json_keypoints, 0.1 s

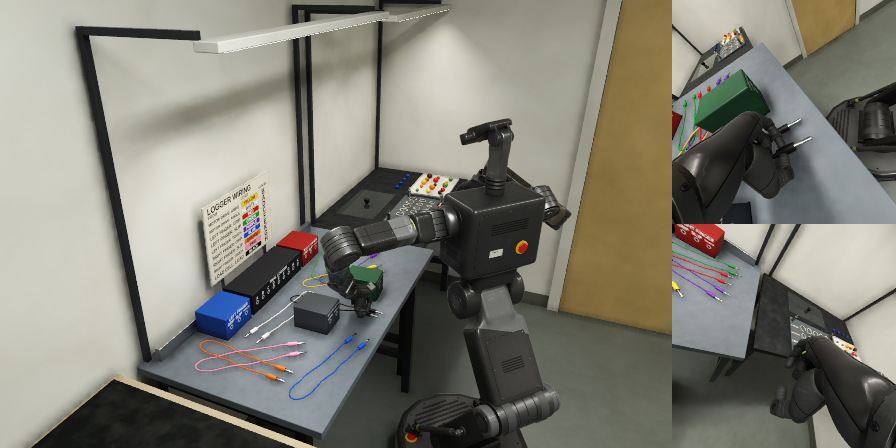R 440 -239 1054, 0 0 -100, 94 34 0, 17, tips 17 25 106, 17 69 108, 6 44 75, -10 40 66, -22 39 60. L 172 361 834, -14 -10 -99, -65 76 2, 1, tips 18 -36 105, 19 -59 107, 6 -45 62, -10 -43 56, -22 -41 51. Base. Camera -1244 1079 1947, 83 -36 -43, -40 -92 -1
{"right": {"points": [439.9, -239.2, 1174.0, 423.2, -245.4, 1054.0, 457.7, -232.9, 1054.1], "thumb": [16.9, 24.7, 106.3], "index": [17.3, 68.9, 108.1], "middle": [6.0, 43.7, 74.6], "ring": [-9.9, 40.1, 65.7], "little": [-21.7, 39.4, 59.6]}, "left": {"points": [189.0, 372.9, 952.3, 165.4, 368.8, 834.3, 179.0, 352.9, 833.9], "thumb": [17.6, -36.1, 104.9], "index": [19.1, -59.0, 106.9], "middle": [6.2, -45.1, 62.4], "ring": [-10.0, -42.6, 55.9], "little": [-21.8, -41.4, 50.8]}, "base": [0.0, 0.0, 0.000]}

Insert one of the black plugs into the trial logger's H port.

{"right": {"points": [440.0, -239.5, 1174.1, 423.1, -245.6, 1054.0, 457.6, -233.1, 1054.2], "thumb": [16.9, 24.6, 106.4], "index": [17.3, 69.0, 108.1], "middle": [6.0, 43.8, 75.0], "little": [-21.3, 39.7, 59.0]}, "left": {"points": [214.6, 371.2, 987.1, 186.0, 367.6, 870.2, 200.9, 354.4, 868.6], "thumb": [19.3, -44.0, 101.1], "index": [20.5, -49.2, 101.6], "middle": [6.2, -45.3, 62.1], "ring": [-10.1, -43.2, 55.6], "little": [-21.3, -41.1, 51.2]}}
